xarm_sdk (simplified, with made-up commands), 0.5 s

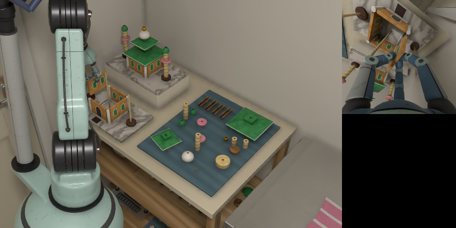R 299 362 161, 20 -7 -98, -6 99 -9, 5, tips 0 -16 147, 7 4 147, -7 4 147. Base. Camera -419 -787 1180, 52 53 -67, 71 -70 0
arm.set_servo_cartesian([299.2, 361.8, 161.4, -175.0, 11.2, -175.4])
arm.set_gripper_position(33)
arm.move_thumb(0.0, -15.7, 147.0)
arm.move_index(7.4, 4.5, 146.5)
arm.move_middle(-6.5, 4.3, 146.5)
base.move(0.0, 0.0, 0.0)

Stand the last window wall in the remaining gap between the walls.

arm.set_servo_cartesian([300.0, 363.1, 142.6, -176.0, 12.9, -176.1])
arm.set_gripper_position(0)
arm.move_thumb(0.0, -10.3, 144.2)
arm.move_index(5.3, 1.4, 145.1)
arm.move_middle(-3.3, -0.5, 143.9)
base.move(0.1, 0.0, 0.0)
